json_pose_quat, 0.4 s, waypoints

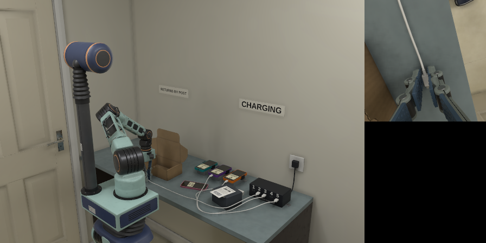R 441 372 21, -1 -4 -100, -100 4 0, 11. Base. Camera -755 -1059 938, 69 66 -29, 69 -73 -1
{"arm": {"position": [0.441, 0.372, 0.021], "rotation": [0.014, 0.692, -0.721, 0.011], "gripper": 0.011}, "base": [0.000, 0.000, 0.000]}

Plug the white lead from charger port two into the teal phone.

{"arm": {"position": [0.442, 0.333, 0.064], "rotation": [0.012, 0.641, -0.768, 0.005], "gripper": 0.000}}
